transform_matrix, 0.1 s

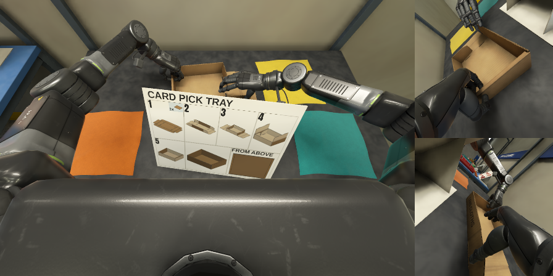R 465 -108 69, 18 38 -91, 17 90 41, 96, tips 15 -12 123, 21 106 124, 4 106 125, -13 106 122, -28 105 102. L 573 155 35, 0 5 -100, -1 100 5, 1, tips 19 -35 106, 19 -55 106, 6 -46 61, -10 -43 56, -22 -42 51. Base. Head 0 66. Camera 59 0 573, 39 0 -92, 0 -100 0
right matrix: -0.968 0.173 0.181 0.465 0.231 0.895 0.381 -0.108 -0.096 0.411 -0.907 0.069; gripper: 0.096; thumb: 0.015 -0.012 0.123; index: 0.021 0.106 0.124; middle: 0.004 0.106 0.125; ring: -0.013 0.106 0.122; little: -0.028 0.105 0.102
left matrix: -1.000 -0.007 0.004 0.573 -0.007 0.999 0.049 0.155 -0.004 0.049 -0.999 0.035; gripper: 0.001; thumb: 0.019 -0.035 0.106; index: 0.019 -0.055 0.106; middle: 0.006 -0.046 0.061; ring: -0.010 -0.043 0.056; little: -0.022 -0.042 0.051
base: 0.000 0.000 0.000
head: 0.001 1.152

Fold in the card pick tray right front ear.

right matrix: -0.968 0.173 0.180 0.467 0.231 0.895 0.381 -0.108 -0.095 0.411 -0.907 0.068
left matrix: -1.000 -0.001 0.000 0.571 -0.001 0.999 0.047 0.154 0.000 0.047 -0.999 0.029; gripper: 0.000; thumb: 0.017 -0.057 0.092; index: 0.023 -0.039 0.093; middle: 0.006 -0.046 0.063; ring: -0.010 -0.044 0.055; little: -0.021 -0.042 0.051
